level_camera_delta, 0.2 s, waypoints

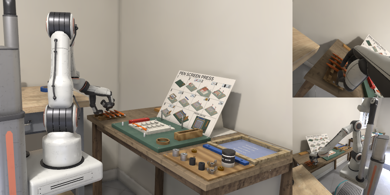R -217 432 1694, 24 96 15, 80 -28 53, 6, tips 24 47 155, 25 87 157, 9 62 106, -14 57 94, -30 56 84. Base. Camera 455, 1 20 98, 100 -3 0

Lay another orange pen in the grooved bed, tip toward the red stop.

R500513500500500501501t500500500i499499500m500500500r500500500l500500500 B500500500
